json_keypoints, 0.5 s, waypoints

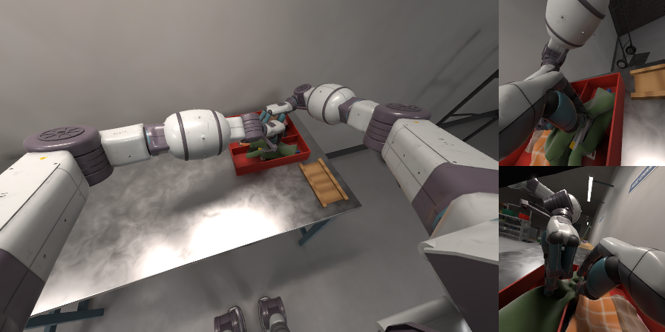R 731 -238 90, -35 53 -77, 5 83 55, 14, tips 21 40 154, 30 75 155, 6 75 155. L 667 -268 73, 11 -16 -98, -59 78 -20, 0, tips 20 -48 151, 25 -66 153, 8 -56 79. Base. Head -14 54. Camera 164 -18 672, 56 -14 -81, -25 -97 0
{"right": {"points": [773.2, -301.8, 182.1, 730.1, -252.0, 80.4, 731.8, -223.5, 99.3], "thumb": [21.3, 40.4, 153.7], "index": [30.0, 75.0, 155.0], "middle": [6.0, 75.0, 154.8]}, "left": {"points": [653.6, -247.8, 190.6, 661.0, -259.7, 71.0, 672.8, -275.3, 74.9], "thumb": [19.9, -47.9, 151.5], "index": [25.2, -66.3, 153.3], "middle": [8.5, -55.8, 78.7]}, "base": [0.0, 0.0, 0.000], "head": [-0.250, 0.951]}

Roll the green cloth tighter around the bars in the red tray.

{"right": {"points": [774.5, -302.3, 186.9, 731.2, -256.0, 82.8, 733.3, -220.4, 106.5], "thumb": [21.2, 36.6, 153.5], "index": [30.0, 78.8, 154.5], "middle": [6.0, 78.7, 154.7]}, "left": {"points": [653.4, -247.7, 190.4, 660.8, -259.7, 70.8, 672.6, -275.3, 74.8], "thumb": [24.8, -75.5, 139.8], "index": [30.0, -40.7, 141.0]}, "base": [0.0, 0.1, 0.000], "head": [-0.248, 0.951]}
